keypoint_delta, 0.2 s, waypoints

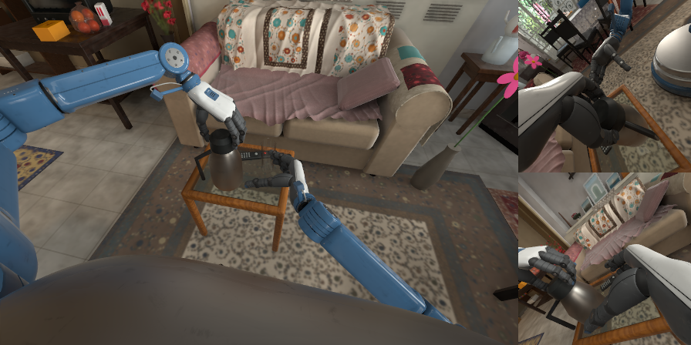R 12 547 481, -82 30 49, 52 1 86, 136, tips 21 -16 175, 30 147 178, 5 149 178, -17 149 173, -40 147 146. L -137 499 575, -1 100 1, -96 -1 28, 83, tips 22 -17 177, 30 -122 178, 6 -123 178, -18 -116 172, -39 -126 155. Camera 764, 0 76 65, 100 0 0

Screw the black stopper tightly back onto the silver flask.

R500500500t500501501i500502500m500500500r500500500l501500500 L502496494515501471493497533t502466494i500520499m500512498r500500500l500499500
